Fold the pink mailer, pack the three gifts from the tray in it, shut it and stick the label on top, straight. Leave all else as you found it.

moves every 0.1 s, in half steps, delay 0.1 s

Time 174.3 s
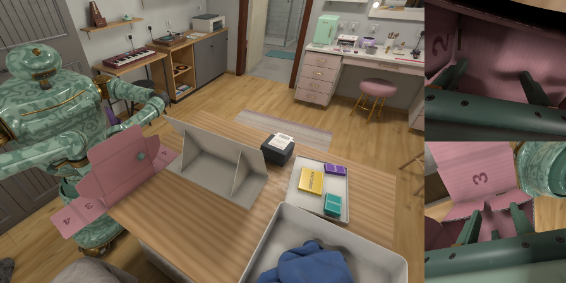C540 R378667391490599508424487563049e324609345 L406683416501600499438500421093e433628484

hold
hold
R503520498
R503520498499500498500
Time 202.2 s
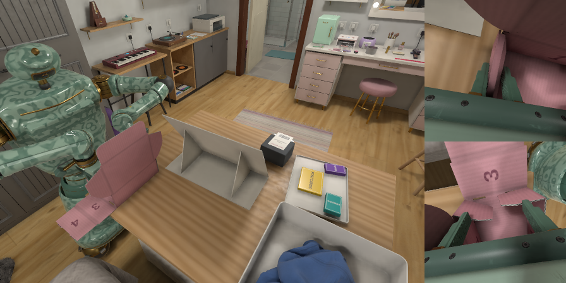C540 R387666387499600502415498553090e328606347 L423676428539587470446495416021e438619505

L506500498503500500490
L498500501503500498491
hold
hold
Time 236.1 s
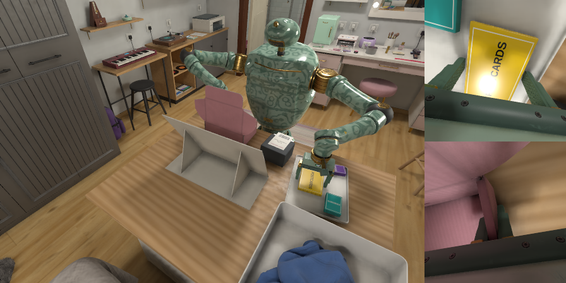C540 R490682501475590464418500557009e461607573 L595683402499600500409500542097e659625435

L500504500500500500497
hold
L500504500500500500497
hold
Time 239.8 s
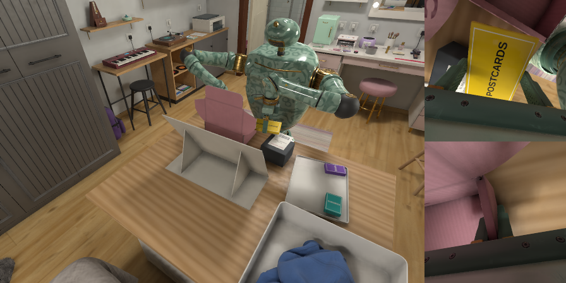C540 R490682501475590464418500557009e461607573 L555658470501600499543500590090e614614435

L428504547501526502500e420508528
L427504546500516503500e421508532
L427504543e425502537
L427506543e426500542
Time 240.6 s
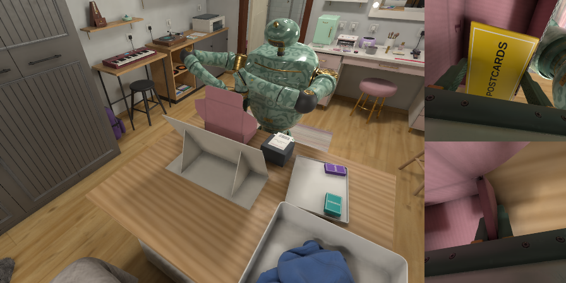C540 R490682501475590464418500557009e461607573 L526661490500600500558500581090e585618451

L487584503
L496584501e501564504
L500568500500500500500e505556503
L502550499e504536502
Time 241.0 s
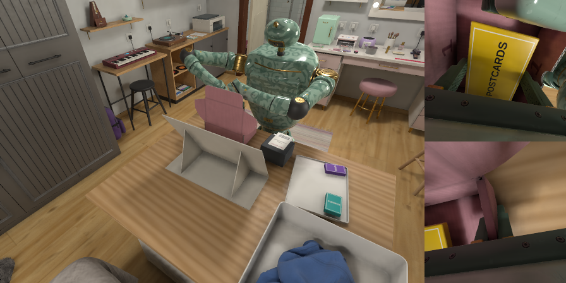C540 R490682501475590464418500557009e461607573 L523677491500600500558500582090e584631452

L500534497
L499522498
L500510500
hold
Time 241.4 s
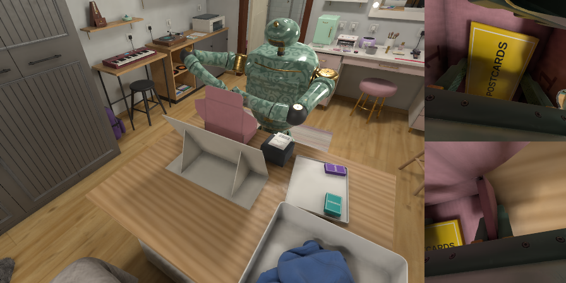C540 R490682501475590464418500557009e461607573 L523683491500600500558500582090e584634453

hold
hold
L500504500
L500506500500500500509
hold
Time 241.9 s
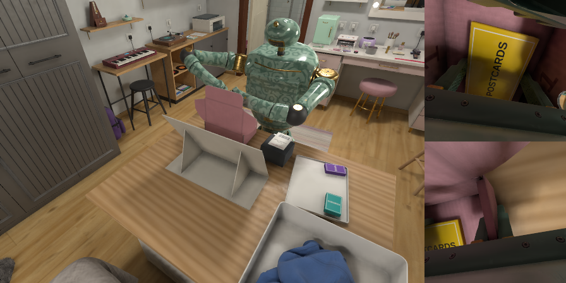C540 R490682501475590464418500557009e461607573 L523683491500600500558500582099e584634453

hold
hold
L499502498
L499484498
L499462498
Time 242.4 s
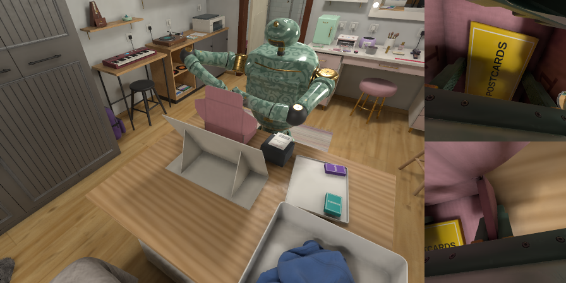C540 R490682501475590464418500557009e461607573 L523682491500600500558500582099e584633452

L500440500
L503426498
L514414492
L531412481e525430480
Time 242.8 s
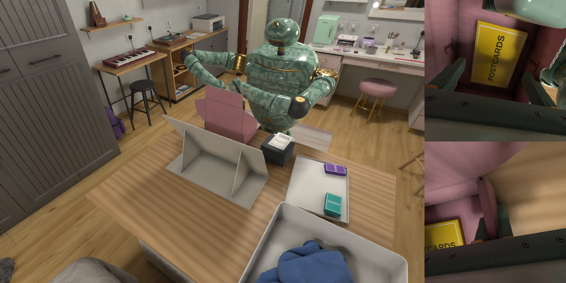C540 R490682501475590464418500557009e461607573 L524667490500600500558500581099e584621451

L557434465500510500500e552450463
L580462449500520500500e577476449
L595484439502528499500e592498445
L599494438500530497497e595508449
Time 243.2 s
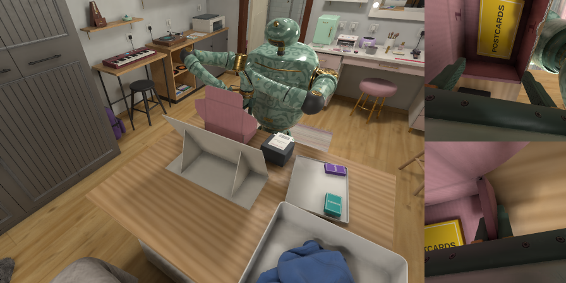C540 R490682501475590464418500557009e461607573 L539656481499600500567501574099e599616441

L598498437500532497500
L597498435500534497500
L592498432500534497497
L589500426500534497500e605518480
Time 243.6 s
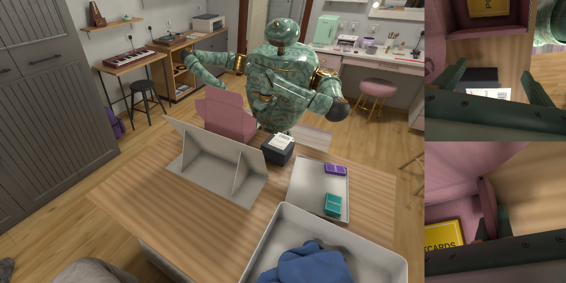C540 R490682501475590464418500557009e461607573 L559655467499600500583501556093e620618433

L576504416500532497497e598522488
L565506405499532498500e596510495
L551506398499534498497e580506500
L545506393500534500500e565504504
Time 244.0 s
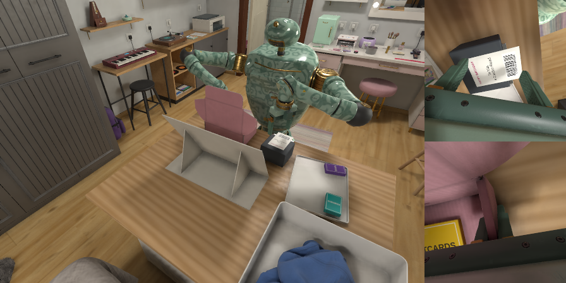C540 R490682501475590464418500557009e461607573 L571655451499600500592501538087e636622432

L538508390500532500497e548510505
L538508390499532498500e542506505
L538508390499534498497e529506505
L537508389499532498500e521508504
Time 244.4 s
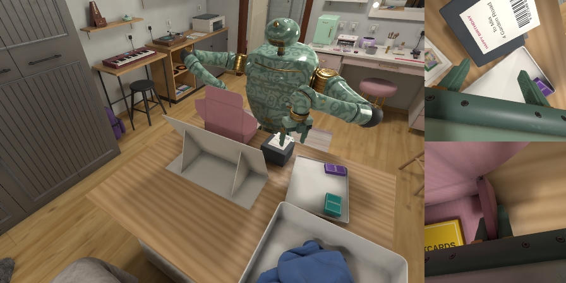C540 R490682501475590464418500557009e461607573 L580656429500600501599500515081e647624433

L539508389498532501497e515504503
L538510390498532501500
L538508388497534500497
L538508390499534498500e482502497
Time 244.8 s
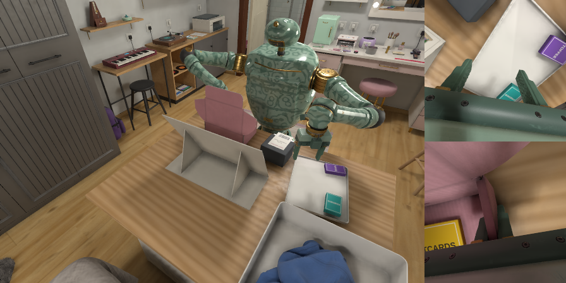C540 R490682501475590464418500557009e461607573 L587656406499600501600501492075e650626433

L538508390497532500497e473500496
L539512392497532500500
L547528401497532500497
L555544412499532498500
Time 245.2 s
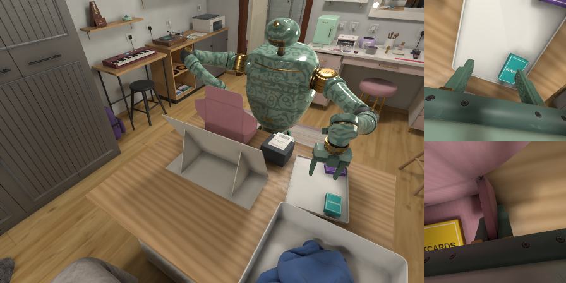C540 R490682501475590464418500557009e461607573 L597658382499600501594501466069e643628432

L551550439499524498497
L540544463499514498500
L522528483497506500497
L508512494
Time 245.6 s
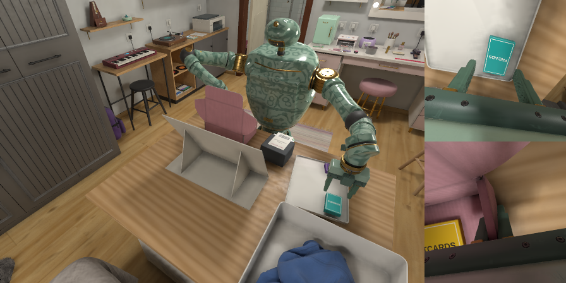C540 R490682501475590464418500557009e461607573 L605666372499600501589501455063e640632433

hold
L500504500
hold
hold
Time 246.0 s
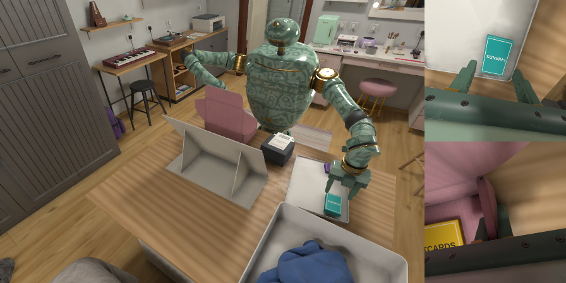C540 R490682501475590464418500557009e461607573 L605666372500600500589500455063e640632433

L501524502
L502548503
L502568503500498500500
L501572502
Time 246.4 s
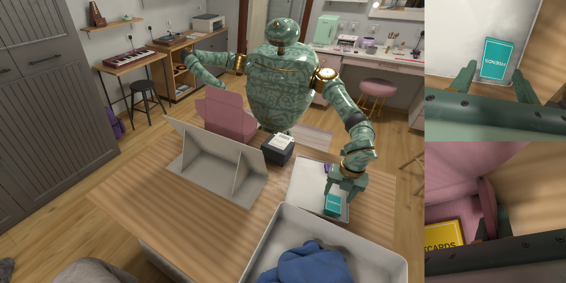C540 R490682501475590464418500557009e461607573 L606674373500600500589500455063e642636433

L500560500
L500540500
L500520500
hold
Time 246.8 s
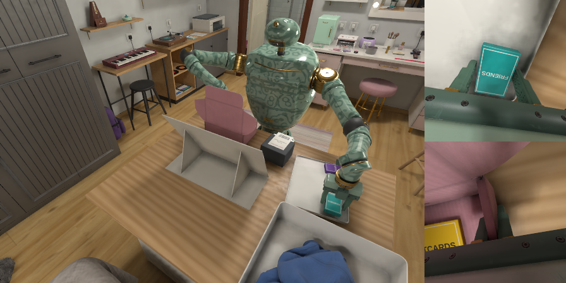C540 R490682501475590464418500557009e461607573 L606683373500600500590500455063e642641434

hold
L500504500500500500497
hold
L500504500500500500497
L500504500500500500497
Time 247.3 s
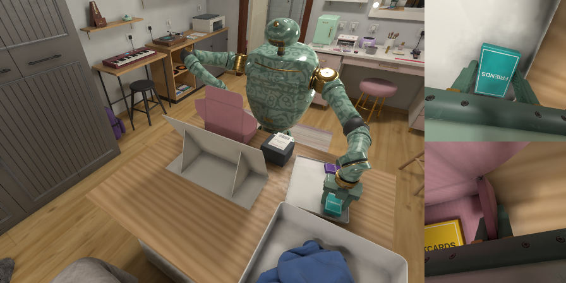C540 R490682501475590464418500557009e461607573 L606683373500600500590500455060e642641434

hold
L500504500500500500497
hold
L500504500502500499497
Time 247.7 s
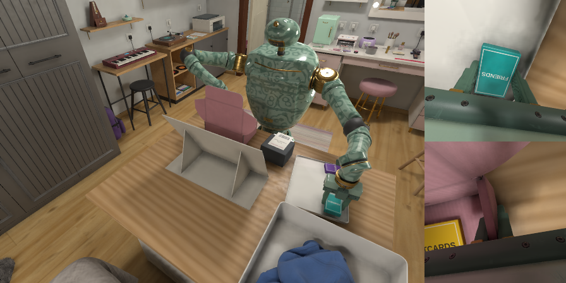C540 R490682501475590464418500557009e461607573 L606683373499600500590500455055e643641434

hold
hold
hold
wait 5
L499486498
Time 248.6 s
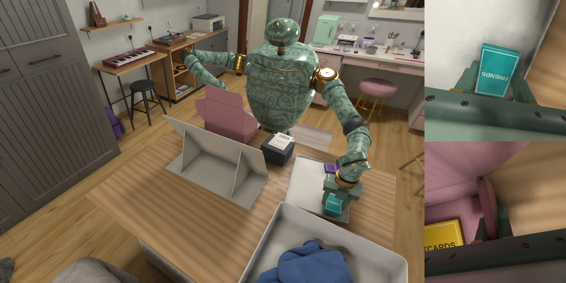C540 R490682501475590464418500557009e461607573 L606683373500600500590500455054e642641434

L497466500500498500500
L494444502500486500500
L492432506499474498497
L486416511499468498500
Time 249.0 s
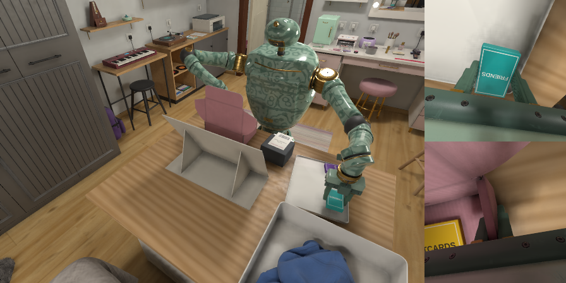C540 R490682501475590464418500557009e461607573 L605674373500600500592500461054e642638434

L479410522500466500500
L472430548500466500500
L464460577500466500500
L461486595501466502500
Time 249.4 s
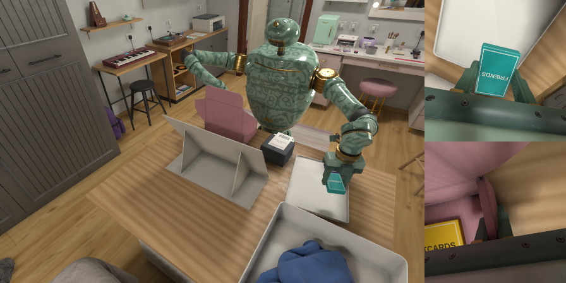C540 R490682501475590464418500557009e461607573 L600658383500600499599500488054e646628433

L460500601503466500500
L459506602503466500500
L459506602503466500500
L459504602503466500500
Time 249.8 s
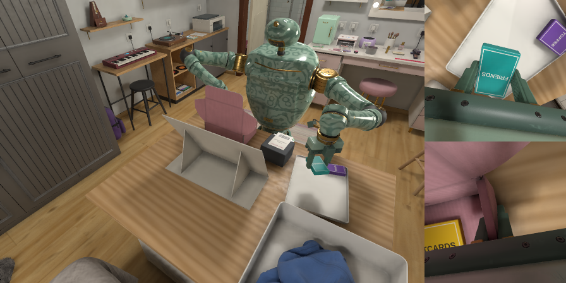C540 R490682501475590464418500557009e461607573 L591657404500600498599500512054e653626434

L459504602503466500500
L459504602503466500500
L459504602503466500500
L457502603503466500500
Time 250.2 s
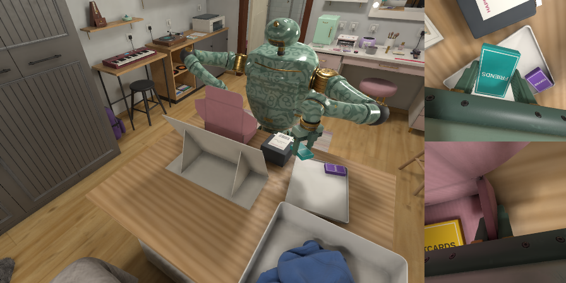C540 R490682501475590464418500557009e461607573 L584657422500600499594500533054e653622434

L457502603503468500500
L457504603501468502500
L459504602501466502500
L458504601503466500500
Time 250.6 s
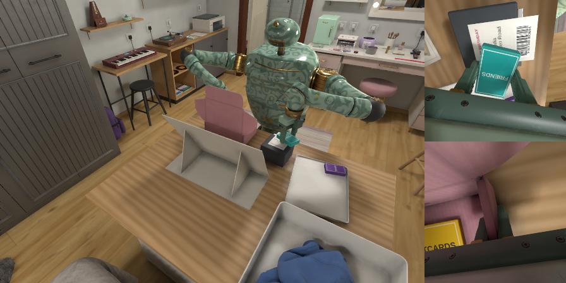C540 R490682501475590464418500557009e461607573 L575657446500600499582501557054e644616432

L452502600502466499500
L439504590500466500500
L426504580501468502500e402476509
L417504572501472502500
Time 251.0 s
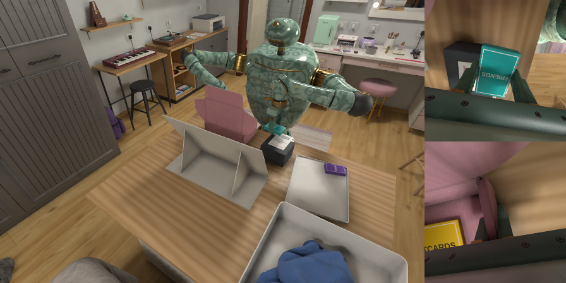C540 R490682501475590464418500557009e461607573 L565657463500600499568501574054e632611433

L410504567501478502500
L406504562
L406506562
L405506561
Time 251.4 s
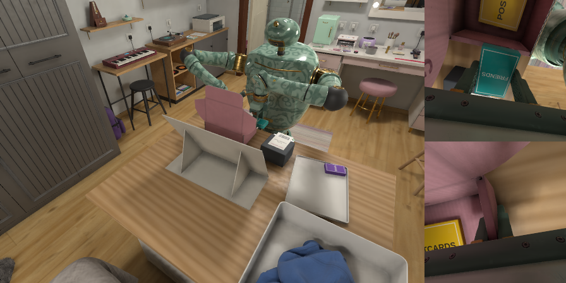C540 R490682501475590465418500557009e461607573 L545658477501600499558500582054e605607440

L404508559e406504549
L408520555e415516550
L418538551e422530550
L445568534
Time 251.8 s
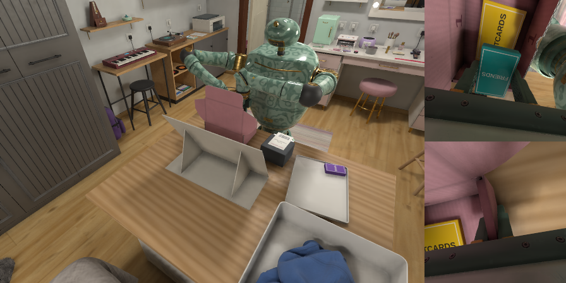C540 R490682501475590465418500557009e461607573 L527661489501600499558500582054e587610450

L474590516
L493584503
L497562502
L498540501
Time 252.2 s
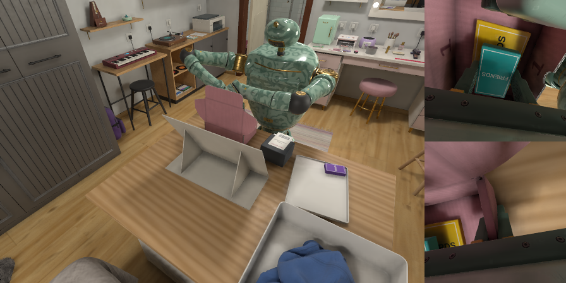C540 R490682501475590464418500557009e461607573 L523677490500600500558500582054e583621452

L498526501
L500514500
hold
hold
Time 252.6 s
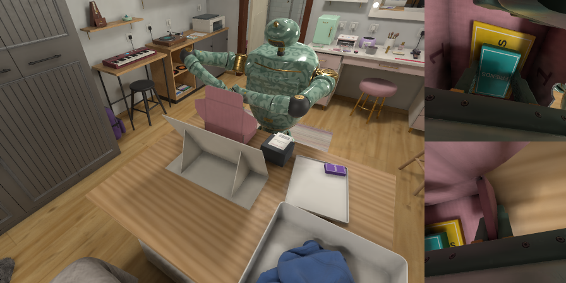C540 R490682501475590464418500557009e461607573 L523680491500600500558500581054e584623452

hold
L500500500500500500510
L500496500
L499478498
L499460498
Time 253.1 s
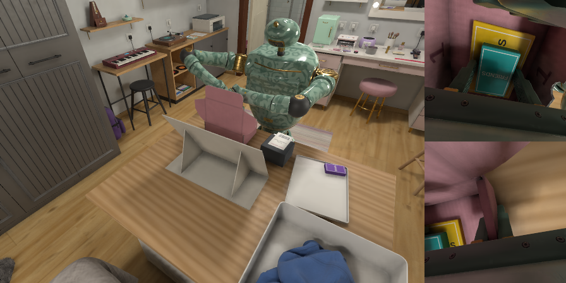C540 R490682501475590464418500557009e461607573 L523679491500600500558500581064e584621451

L500442500
L505432496
L523424484
L549428471502498499500
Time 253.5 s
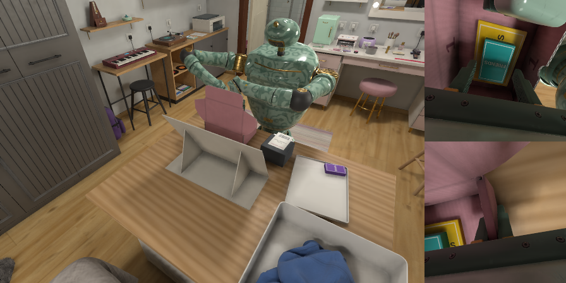C540 R490682501476590464418500557009e461607573 L524666490500600500558500581064e586611450

L572450455500496500500e569464458
L586478447500492500500
L595494442500490497500
L595496439500490497500
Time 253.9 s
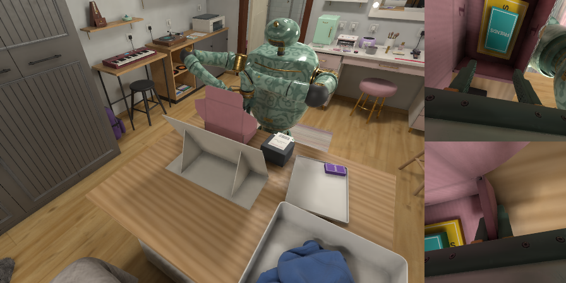C540 R490682501475590464418500557009e461607573 L539657481499600500555501584064e603606441

L595498437500492497500
L594500438500492497500
L592500436500490497500
L592500436499490498500
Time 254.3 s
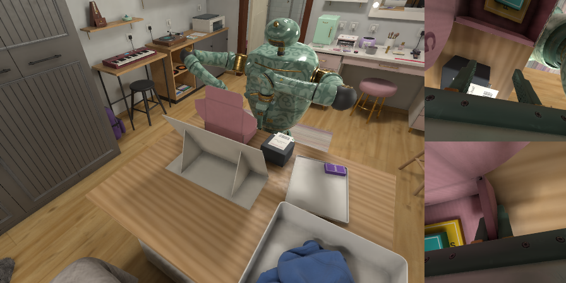C540 R490682501475590464418500557009e461607573 L556655470499600500550500587064e620605435

L593502433500492500500e613516494
L590506433502492499500
L590508430500490497500
L590508430500490497500
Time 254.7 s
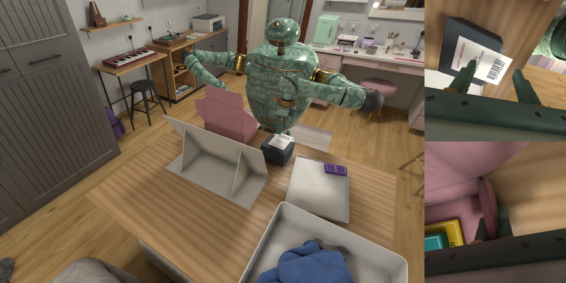C540 R490682501475590464418500557009e461607573 L577655454499600500544500590064e649610434

L589508432500490497500
L589510432499490498500
L590510430499492498500
L590510430499492498500
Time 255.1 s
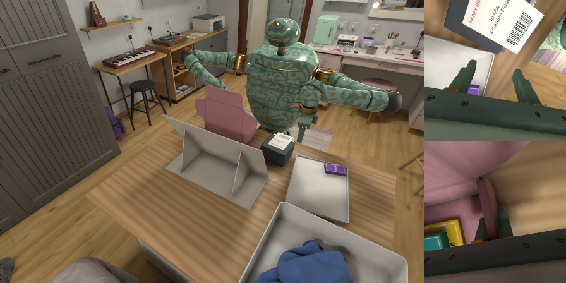C540 R490682501475590464418500557009e461607573 L596656440499600500537500593064e670614440

L589512432500490497500
L589516432500490497500
L586530434499492498500
L579542439499492498500
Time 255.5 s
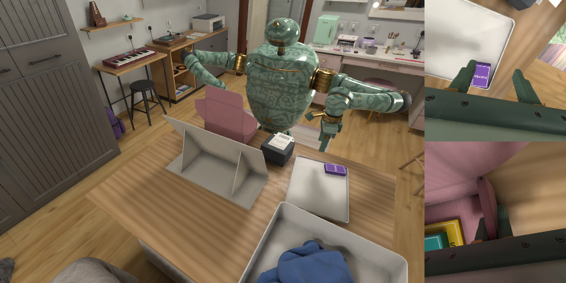C540 R490682501475590464418500557009e461607573 L614658426500600500531500595064e683618448

L563546454499492498500
L543540468
L523524484
L508510494
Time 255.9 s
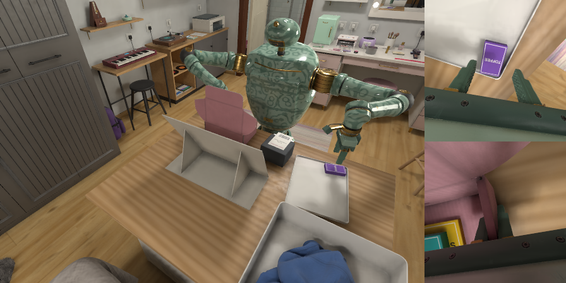C540 R490682501475590464418500557009e461607573 L626666417500600500527500596064e689620452

L500504500
hold
L500506500500500500497
L500522500
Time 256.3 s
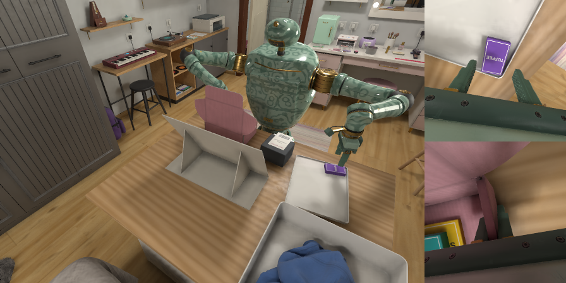C540 R490682501475590464418500557009e461607573 L626666417500600500527500596061e689620452

L500542500
L497560500
L498564501
L500552500
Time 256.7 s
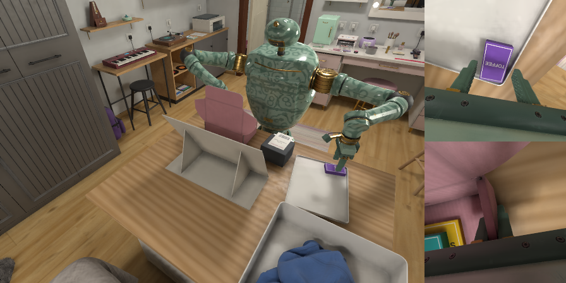C540 R490682501475590464418500557009e461607573 L626677417500600500527500596061e689622452

L500534500
L500518500
hold
hold
